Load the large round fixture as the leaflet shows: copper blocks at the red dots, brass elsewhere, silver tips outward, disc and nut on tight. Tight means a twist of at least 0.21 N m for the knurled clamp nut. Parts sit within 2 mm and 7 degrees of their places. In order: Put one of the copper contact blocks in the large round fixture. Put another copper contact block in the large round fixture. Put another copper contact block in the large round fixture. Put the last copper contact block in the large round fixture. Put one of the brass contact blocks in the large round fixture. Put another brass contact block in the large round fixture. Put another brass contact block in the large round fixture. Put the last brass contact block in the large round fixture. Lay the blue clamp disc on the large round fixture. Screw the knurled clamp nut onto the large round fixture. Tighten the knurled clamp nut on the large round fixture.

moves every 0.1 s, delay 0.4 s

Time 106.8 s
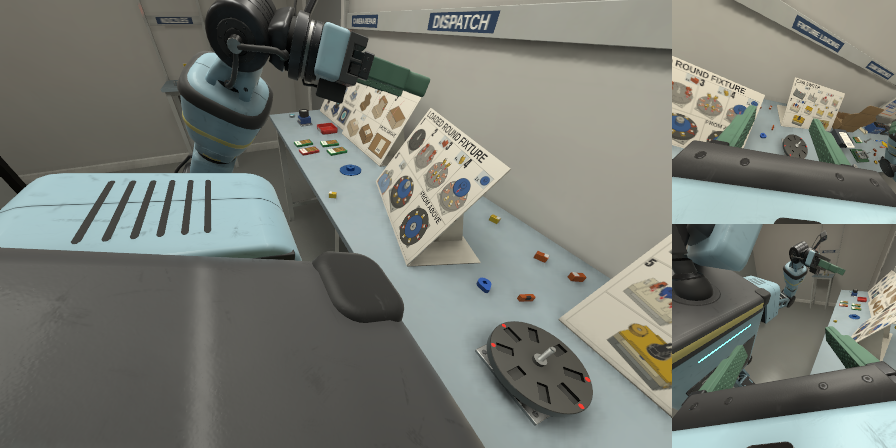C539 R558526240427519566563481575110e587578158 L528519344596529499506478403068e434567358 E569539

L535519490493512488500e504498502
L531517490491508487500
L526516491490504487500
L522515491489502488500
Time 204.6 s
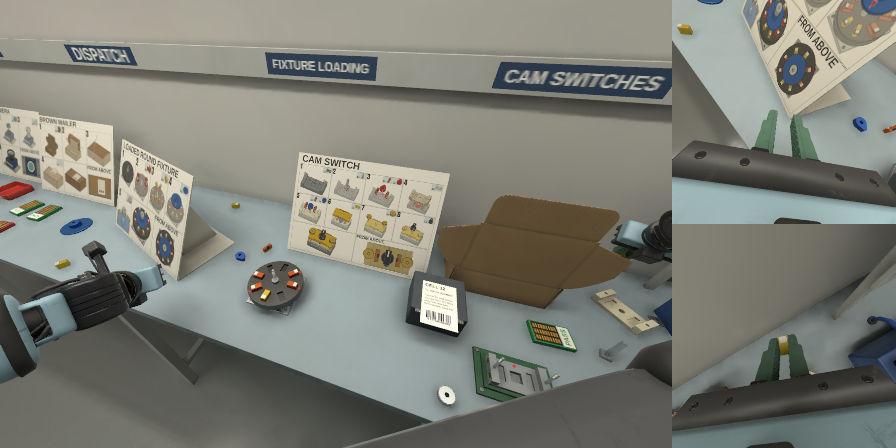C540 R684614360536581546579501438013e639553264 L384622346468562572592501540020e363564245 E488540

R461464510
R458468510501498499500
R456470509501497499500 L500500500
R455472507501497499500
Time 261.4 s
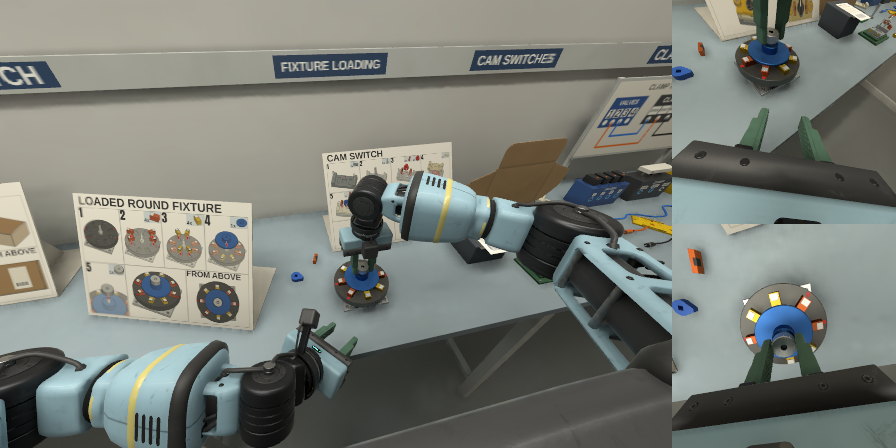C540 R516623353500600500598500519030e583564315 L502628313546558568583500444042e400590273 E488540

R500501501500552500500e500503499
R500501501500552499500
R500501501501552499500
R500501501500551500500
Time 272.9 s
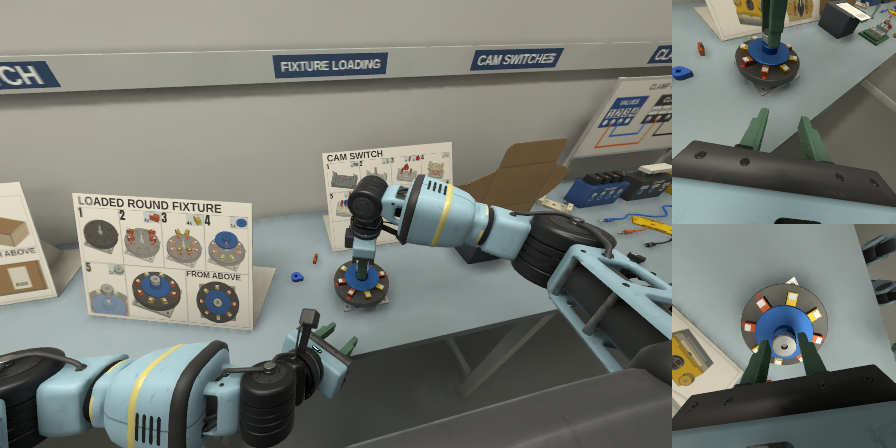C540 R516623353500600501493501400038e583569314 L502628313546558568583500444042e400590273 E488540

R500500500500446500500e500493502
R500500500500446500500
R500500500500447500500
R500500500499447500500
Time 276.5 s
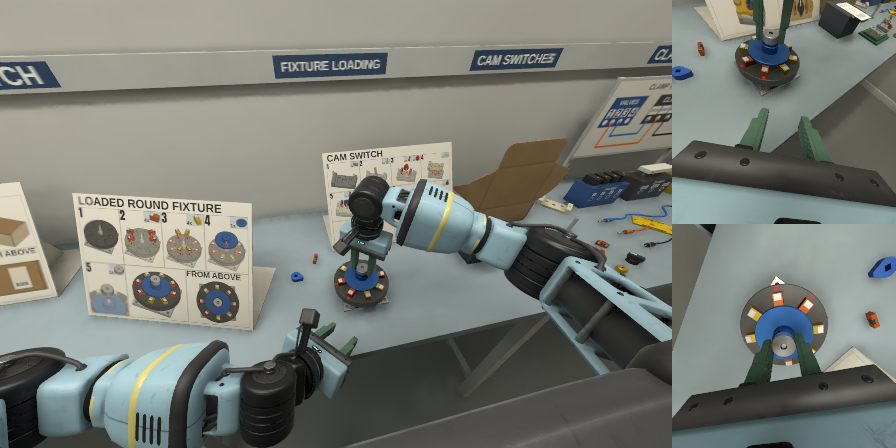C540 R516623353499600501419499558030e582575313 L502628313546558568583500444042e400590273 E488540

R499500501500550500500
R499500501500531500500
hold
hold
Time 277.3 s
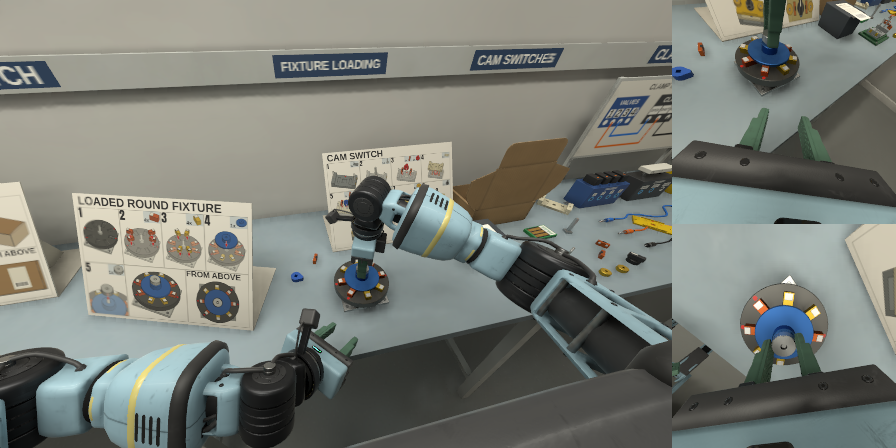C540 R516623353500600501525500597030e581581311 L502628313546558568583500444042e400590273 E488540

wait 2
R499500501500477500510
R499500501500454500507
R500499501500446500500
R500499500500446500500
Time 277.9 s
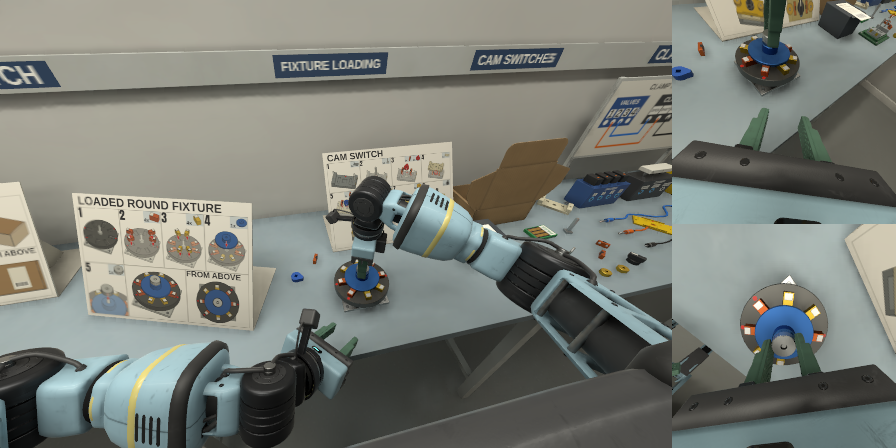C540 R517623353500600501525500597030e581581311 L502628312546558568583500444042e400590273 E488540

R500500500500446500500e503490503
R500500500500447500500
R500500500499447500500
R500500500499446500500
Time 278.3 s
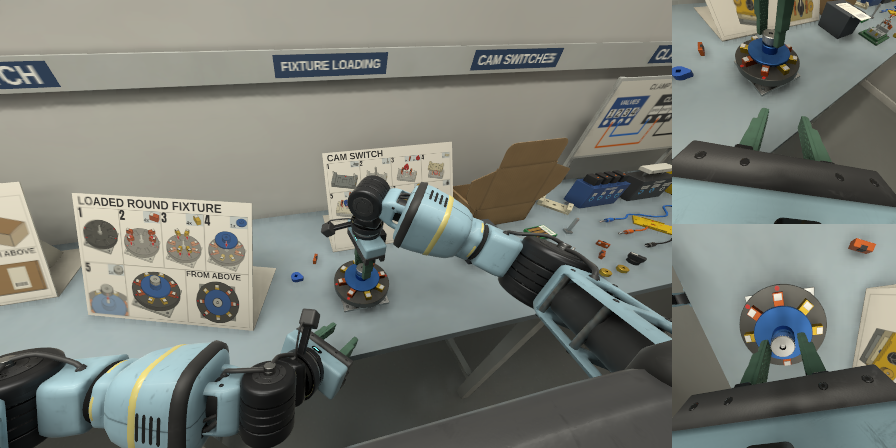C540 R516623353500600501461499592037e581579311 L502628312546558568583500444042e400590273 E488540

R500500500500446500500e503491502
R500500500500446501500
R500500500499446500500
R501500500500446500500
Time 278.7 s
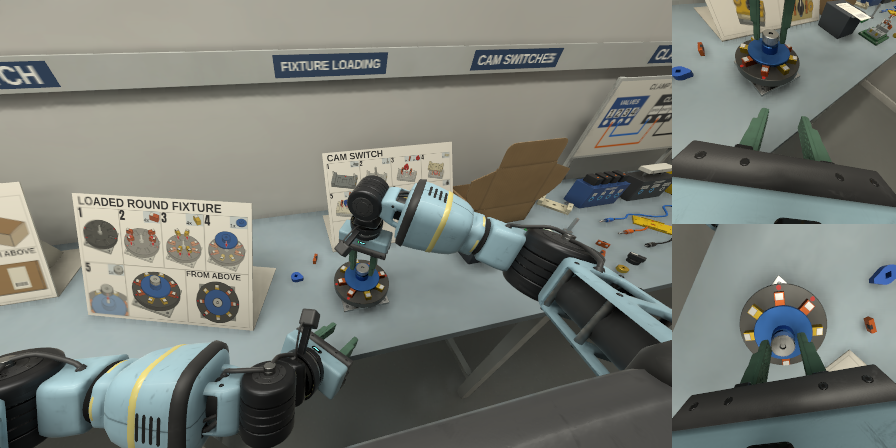C540 R516623353500600501406500535037e582575313 L502628312546558568583500444042e400590273 E488540

R500499500500447501500
R500500500500447500500e501492502
R500500500500446500500
R500499500500446500500
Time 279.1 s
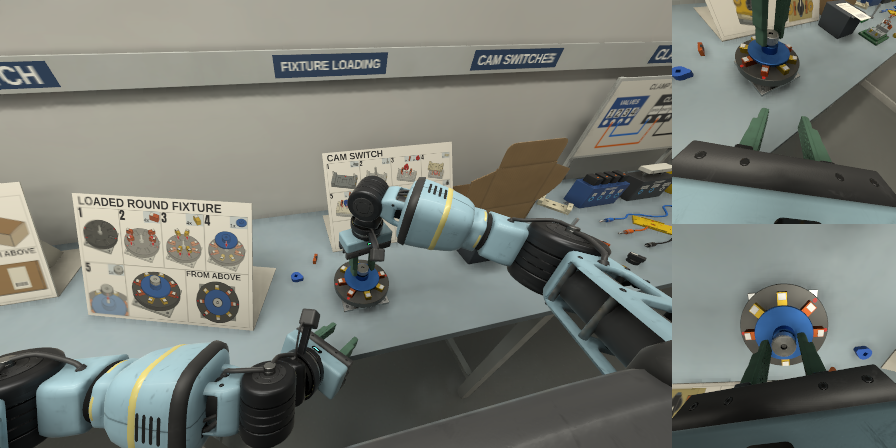C540 R516623353500600501411500454037e583572313 L502628312546558568583500444042e400590273 E488540

R500500499500446500500
R500500500500447500500
R500500500500447500500e500493502
R500500500500446500500
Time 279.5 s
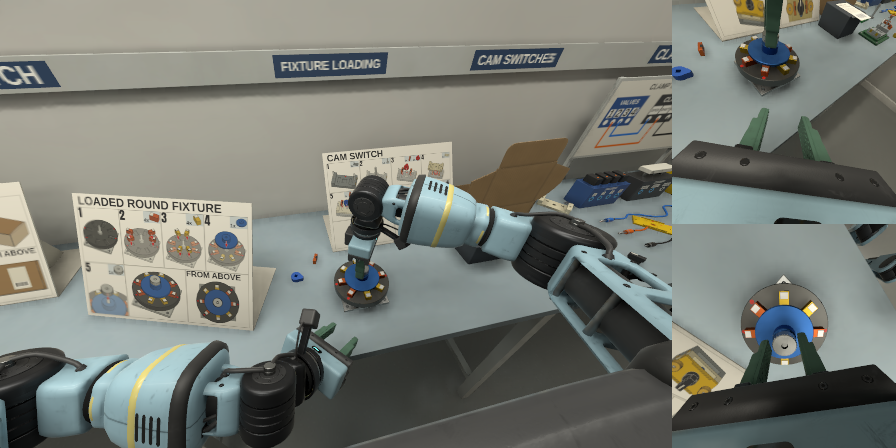C540 R516623353500600501473501404037e583569314 L502628312546558568583500444042e400590273 E488540

R500500500500446500500
R500500500499446500500
R500500500499446500500
R500500500500447500500e501493501
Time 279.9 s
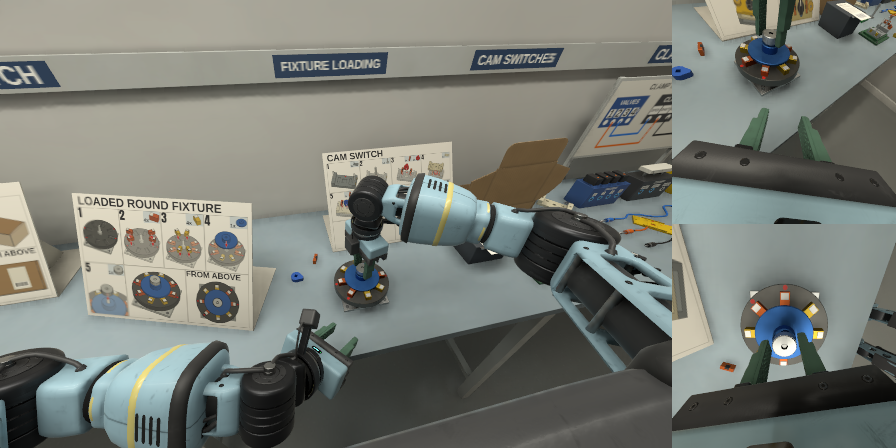C540 R516623353500600501552501414037e583567314 L502628312546558568583500444042e400590273 E488540

R500500500500447501500
R500499500500446501500
R500500500500446500500
R500500500500450500500
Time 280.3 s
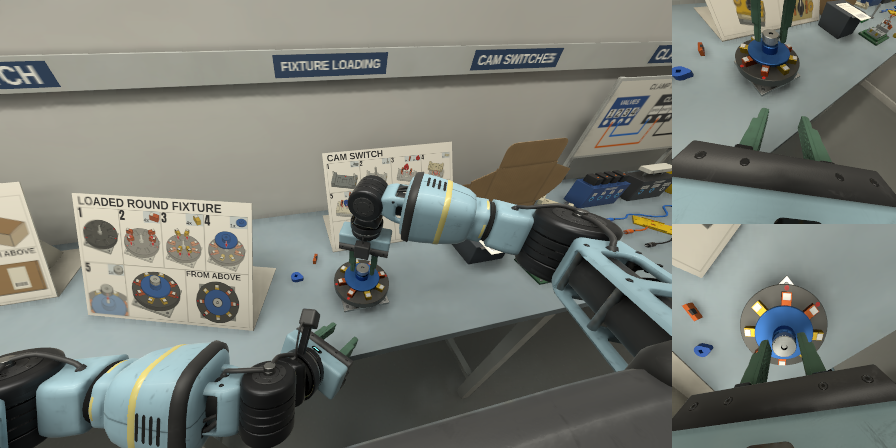C540 R516623353500600501598500480037e583566315 L502628312546558568583500444042e400590273 E488540

R500500500500469500500
R500500500500494500463
R500500500500522500500e500498500
R500500500500543500500
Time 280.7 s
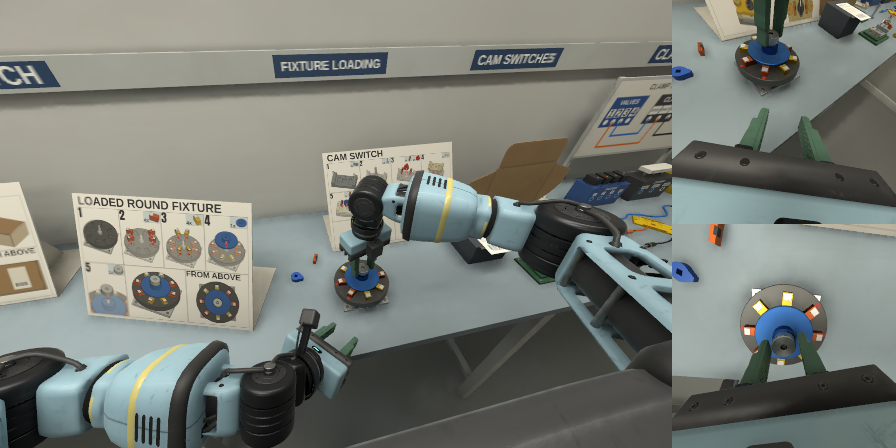C540 R516623353500600501582499558037e584564315 L502628312546558568583500444042e400590273 E488540

R500500500500552500500
R500500500500554500500
R500500500500554500500e500502500
R500500500500554499500
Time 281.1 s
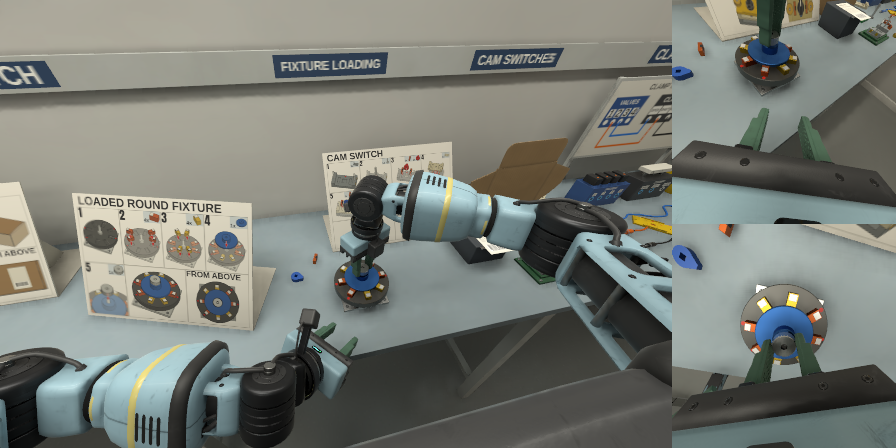C540 R516623353500600501585500552031e584563315 L502628313546558568583500444042e400590273 E488540

R500500500500554499500
R500500500500554500500
R500500500500554500500
R500500500500554499500e499502500
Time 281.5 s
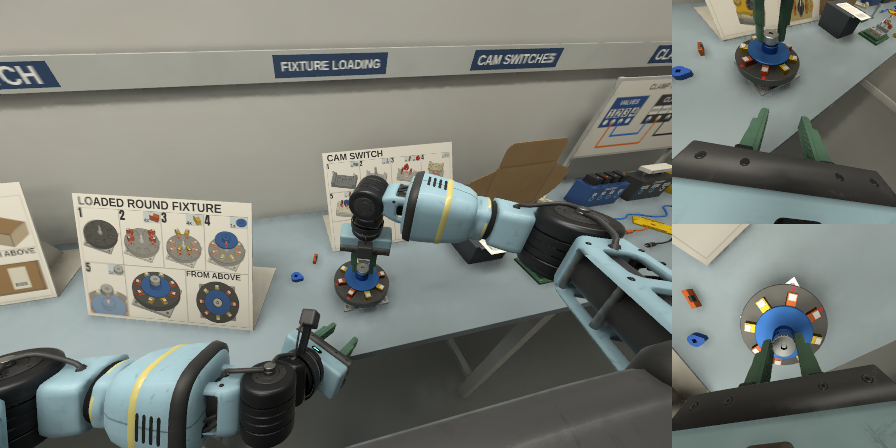C540 R516623353499600501596501474030e584565315 L502628312546558568583500444042e400590273 E488540

R500500500500554499500
R499500501500553500500
R499500501500553500500
R499500501501554500500
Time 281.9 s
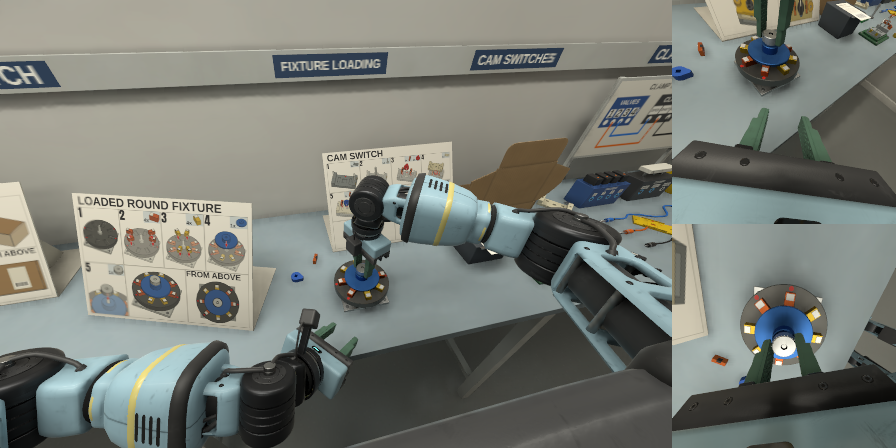C540 R516623353499600501546501411030e584567314 L502628312546558568583500444042e400590273 E488540

R500500501501554500500e500503499
R500500501500554500500
R500500501500554500500
R500500501501554500500
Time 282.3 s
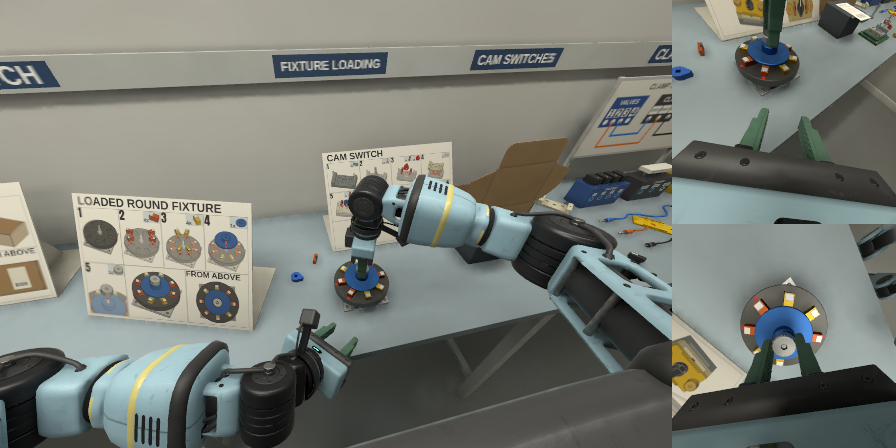C540 R516623353500600500467500406030e583569314 L502628312546558568583500444042e400590273 E488540

R500500501501554500500e499505499
R500500501500554500500
R500500501500554499500
R500500501500554499500
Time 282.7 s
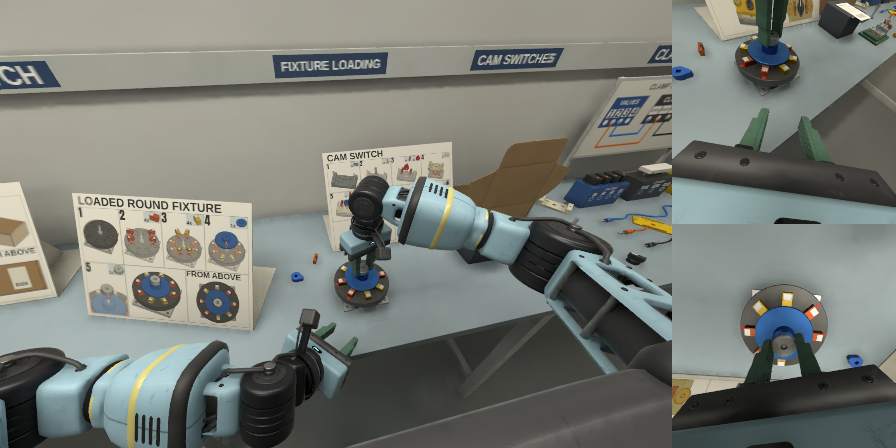C540 R516623353500600500408500460030e583571314 L502628312546558568583500444042e400590273 E488540

R500500501500554499500e498505499
R500500501500554499500
R500500501500553499500
R500500501500553500500
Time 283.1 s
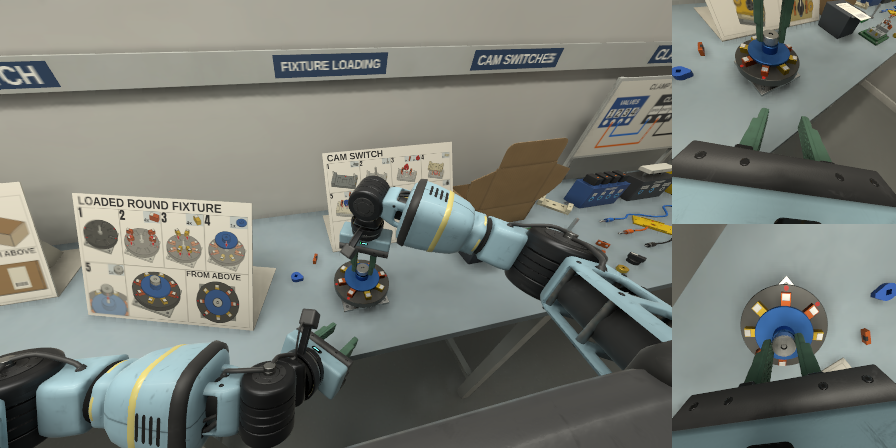C540 R516623353500600501409499541030e582575313 L502628312546558568583500444042e400590273 E488540

R500500501501554500500e498506498
R500500501501551500500
R500500501500531500500
R500500501500510500500
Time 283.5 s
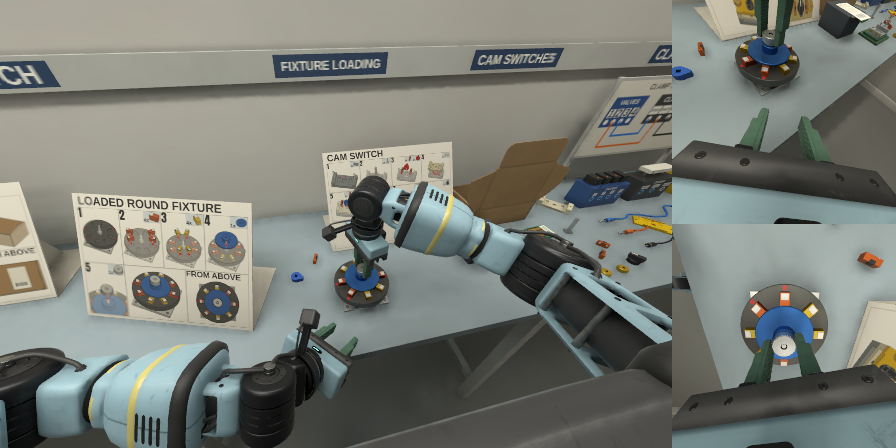C540 R516623353500600500467499594030e581578312 L502628312546558568583500444042e400590273 E488540

hold
hold
R500500501500477500510
R500500501500454500507
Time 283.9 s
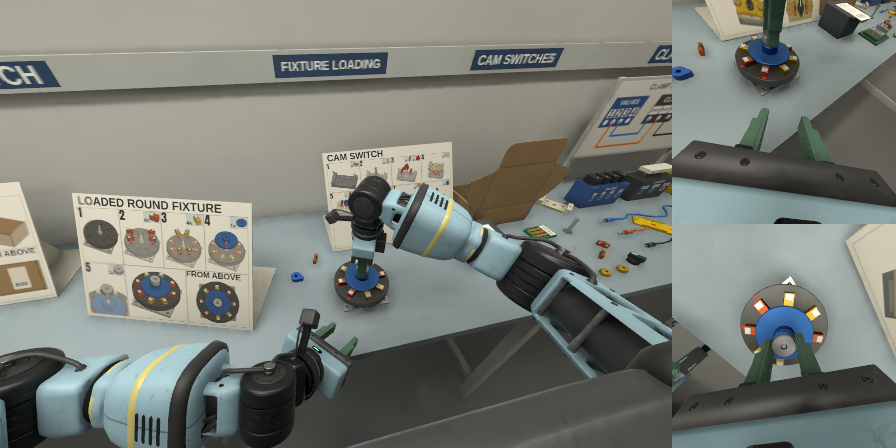C540 R516623353499600501525500597030e581581311 L502628312546558568583500444042e400590273 E488540

R500500500500447500500
R500500500500446500500e503489503
R500500500500446500500
R500499500500446500500
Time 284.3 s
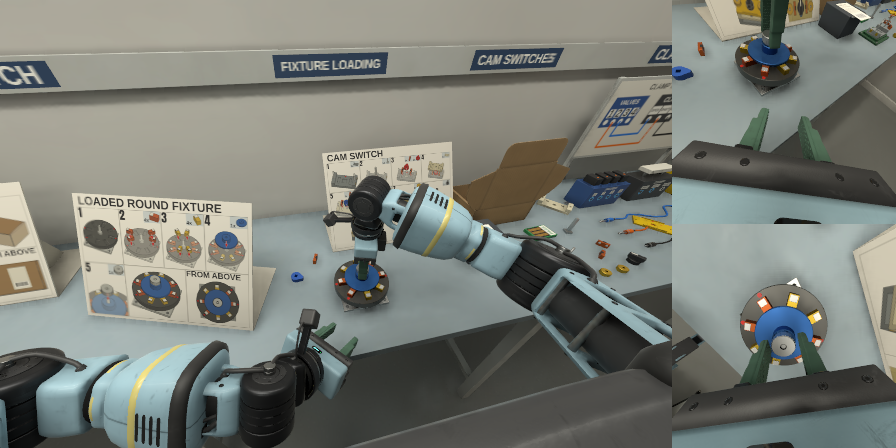C540 R516623353500600501502499600040e581580311 L502628312546558568583500444042e400590273 E488540

R500501499499446500500
R500500500499447500500
R500500500500447500500e503491503
R500499500500446501500
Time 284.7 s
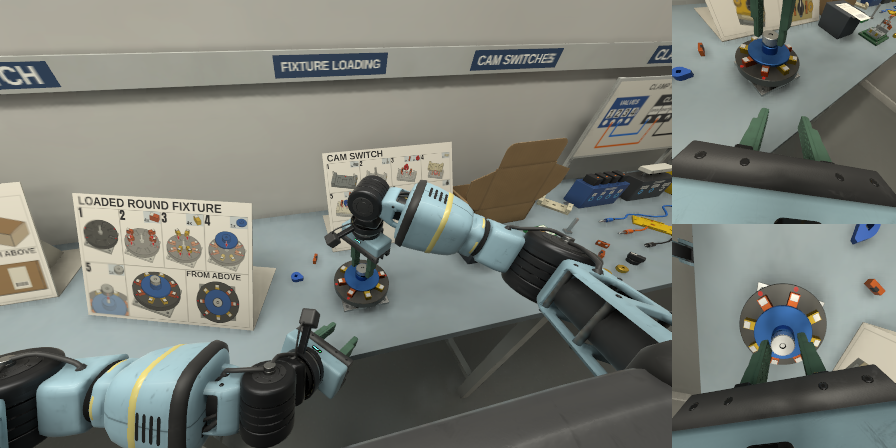C540 R516623353500600501428499569037e582576312 L502628313546558568583500444042e400590273 E488540

R500500500499446500500
R500500500500446500500
R500500500500446500500
R501500500500447500500e501492501
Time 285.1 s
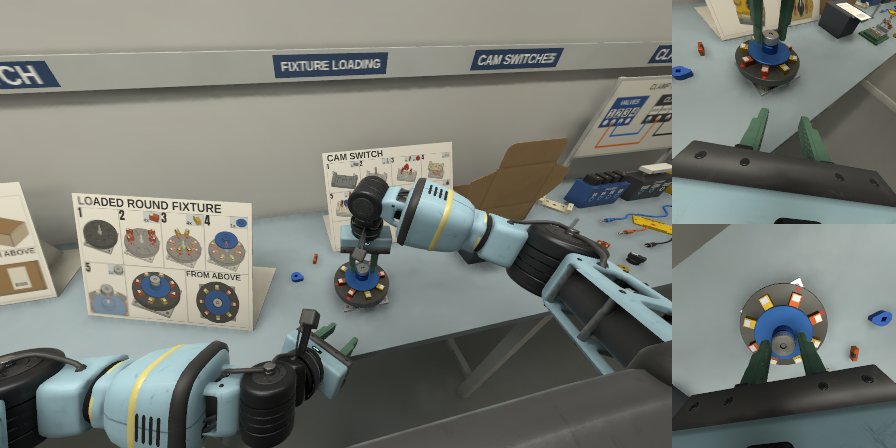C540 R516623353500600501400500494037e583573313 L502628312546558568583500444042e400590273 E488540

R500499500500447500500
R500499500500446500500
R500501499499446500500
R500500500499446500500
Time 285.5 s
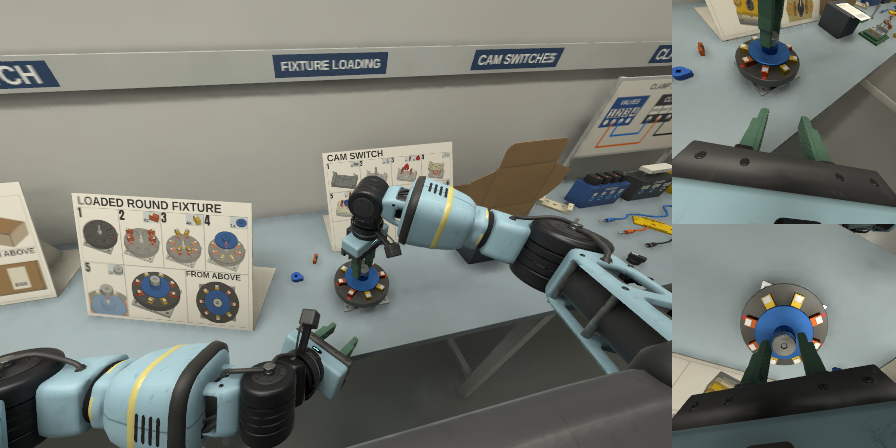C540 R516623353500600501436501423037e583571314 L502628312546558568583500444042e400590273 E488540

R500500500500446500500e501493502
R500500500500447501500
R500500500500447501500
R500499500500446500500
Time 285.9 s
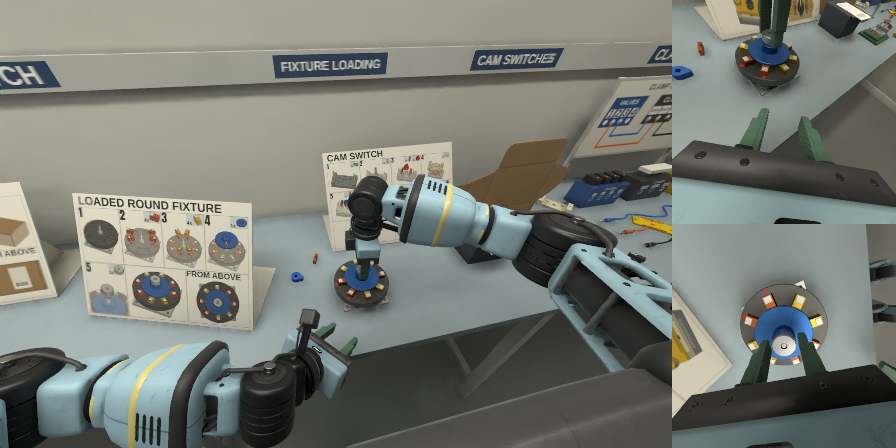C540 R516623353500600501513501401037e583568314 L502628313546558568583500444042e400590273 E488540

R500499500500446500500
R500500500500446500500e500493501
R500500500500447500500
R500500500500447500500
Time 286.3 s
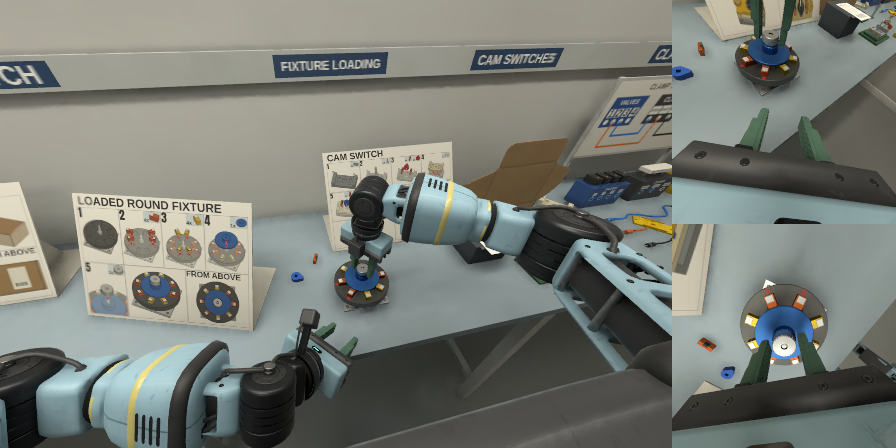C540 R516623353499600501582501442037e584566315 L502628312546558568583500444042e400590273 E488540

R500501500499446500500
R500500500499450500500
R500499500500469501500
R500500500500493501462
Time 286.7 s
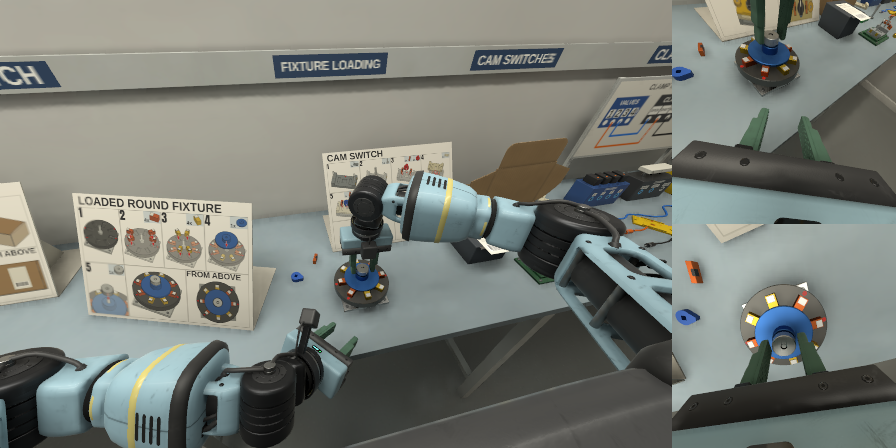C540 R516623353500600501598500520037e584564315 L502628313546558568583500444042e400590273 E488540

R500500500500521500500e500498501
R500500500500542499500
R500500500500550499500
R500500500501552500500
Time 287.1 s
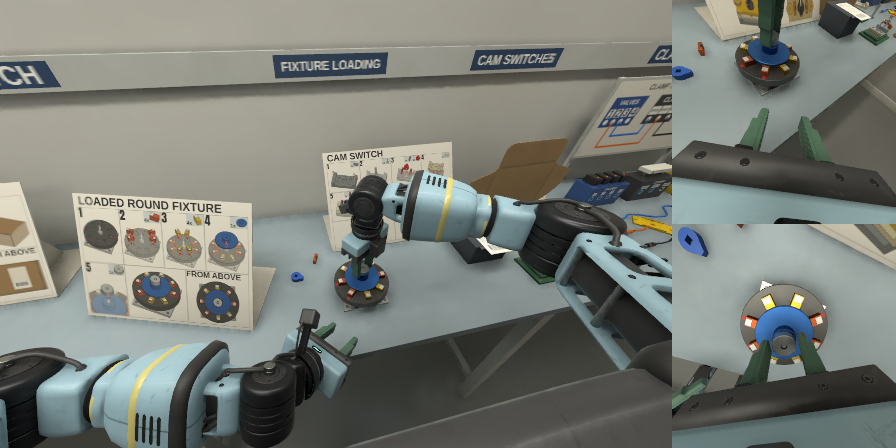C540 R516623353500600501571500571037e584563315 L502628313546558568583500444042e400590273 E488540

R500500501501552500500
R500500501500551499500e499501500
R500500501500552499500
R500500500500552500500
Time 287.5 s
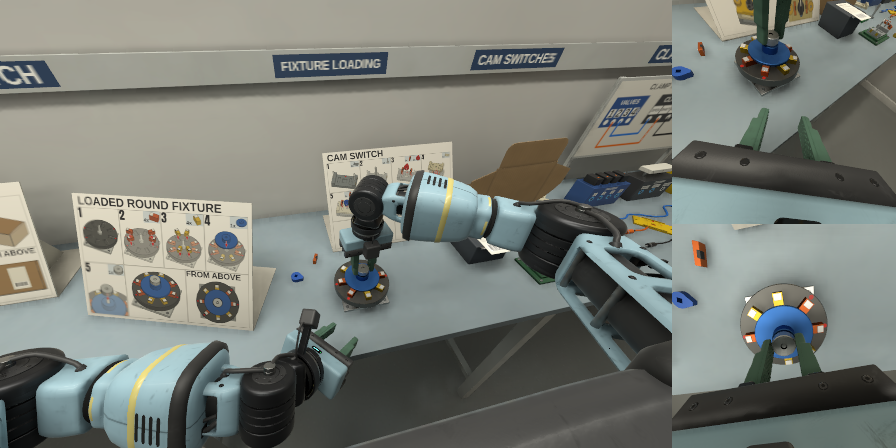C540 R516623353500600501599500517031e584564315 L502628312546558568583500444042e400590273 E488540

R500500500500551500500
R500500501500551499500
R500500501500552499500e499502500
R500500501500552500500
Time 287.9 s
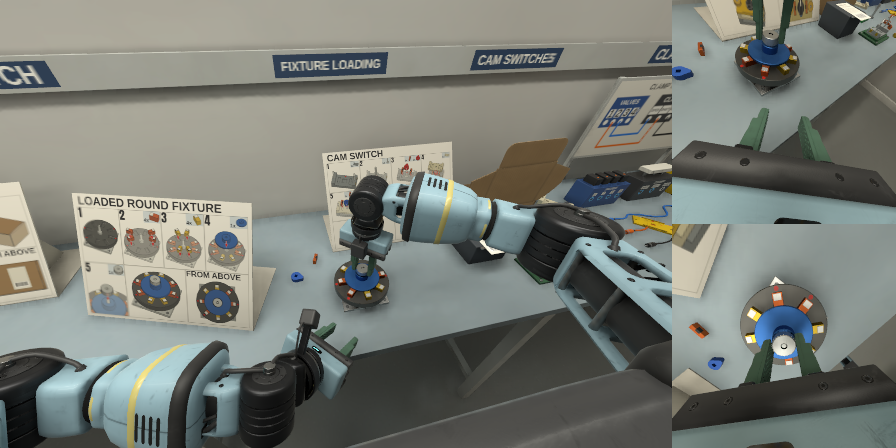C540 R516623353500600501581501441031e584565315 L502628312546558568583500444042e400590273 E488540

R500500501500552500500
R500500501501552500500
R500500501501551500500e499503499
R500500501500551500500
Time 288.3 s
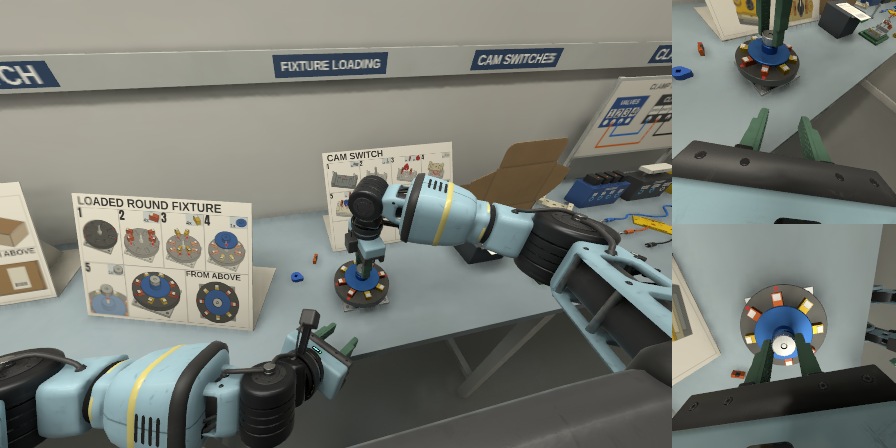C540 R516623353500600501516501401031e583567314 L502628312546558568583500444042e400590273 E488540

R500500501500552500500
R500500501500552500500
R500500501500552500500e499504499
R500500501501552499500
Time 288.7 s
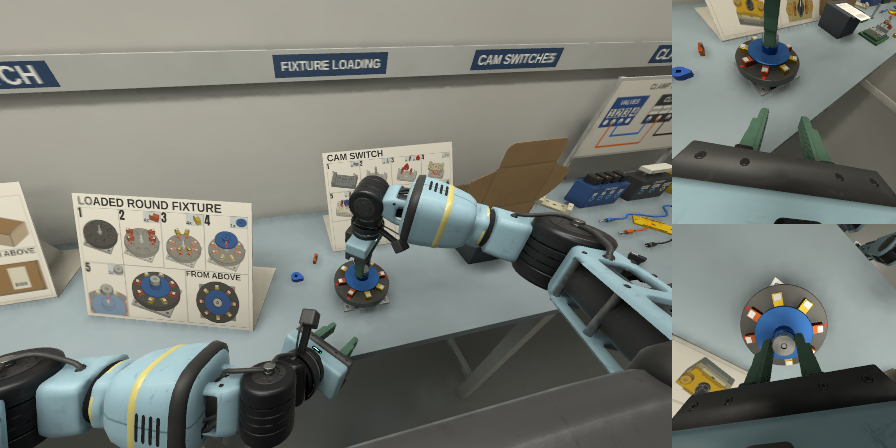C540 R516623353500600501441500419031e583570314 L502628312546558568583500444042e400590273 E488540

R500500501501552499500
R500500501500550500500
R500500500500538500500
R499500500500524500500
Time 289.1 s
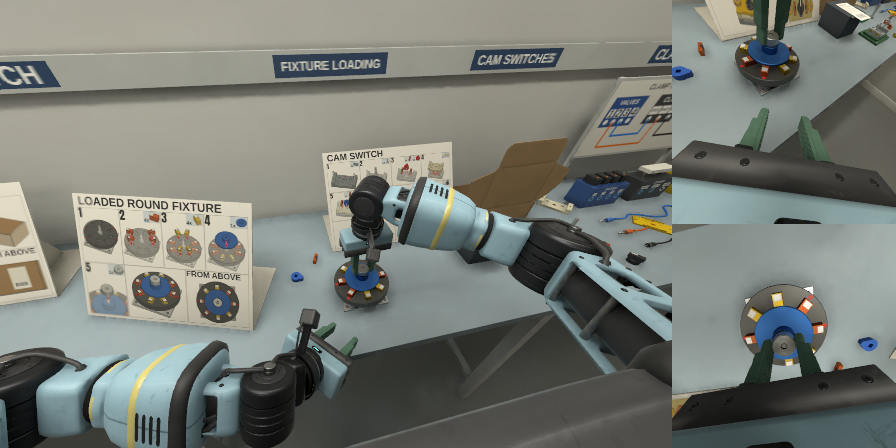C540 R516623353499600500401499485031e583572313 L502628313546558568583500444042e400590273 E488540

R499500500500518500500e499500500
R499500500500518500500
R499500500500518500500
R499500500500518500500
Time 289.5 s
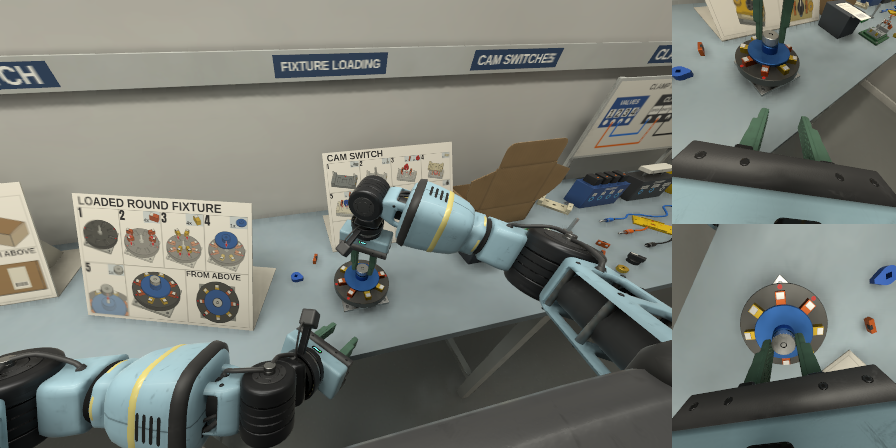C540 R517623353500600501412499547031e582575313 L502628312546558568583500444042e400590273 E488540

R499500500500518500500
R499500500500518500500
R499500500500518500500
R499501501500518500500
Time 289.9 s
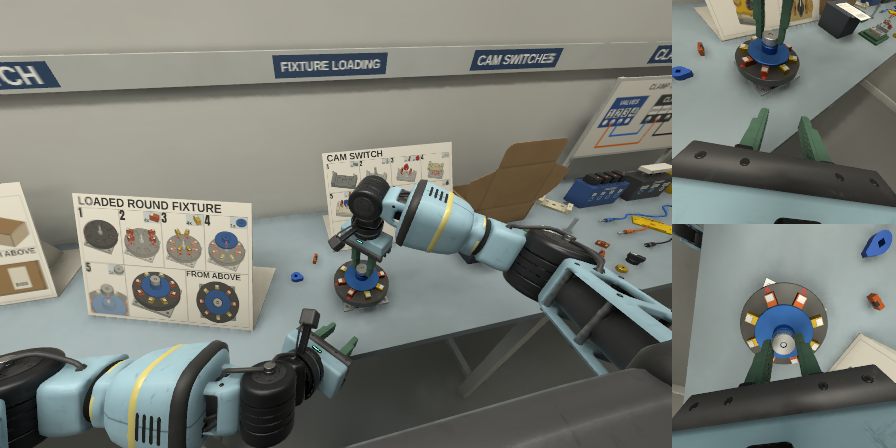C540 R517623353500600501426499568030e582576312 L502628313546558568583500444042e400590273 E488540

R499501501500518500500
R499500501501516500500e501500500
R499500501501510500500
hold
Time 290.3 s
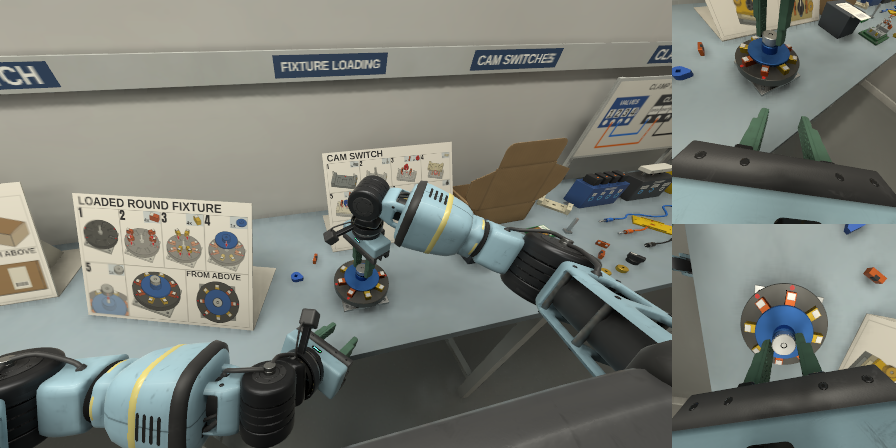C540 R516623353500600501447500585032e581577312 L502628313546558568583500444042e400590273 E488540

hold
R499500501500508501500
R499500501500515501500
R499500501500512500500
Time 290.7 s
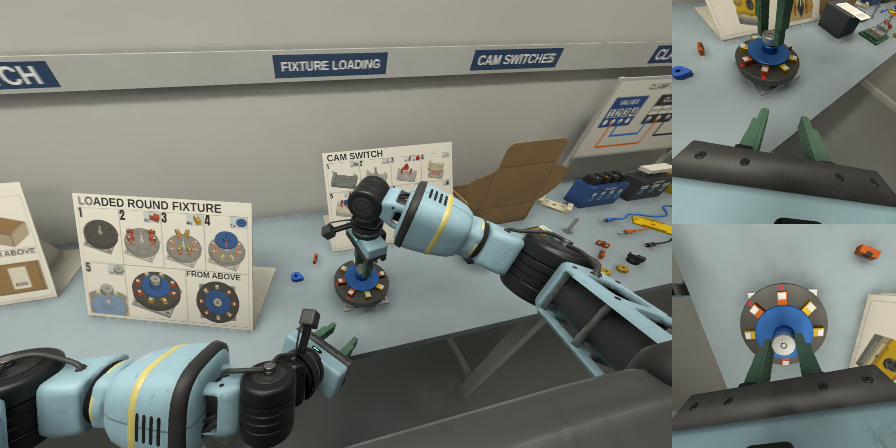C540 R516623353500600501464499593030e581577312 L502628313546558568583500444042e400590273 E488540

hold
hold
R500500501500520500500
R500500501501536500500
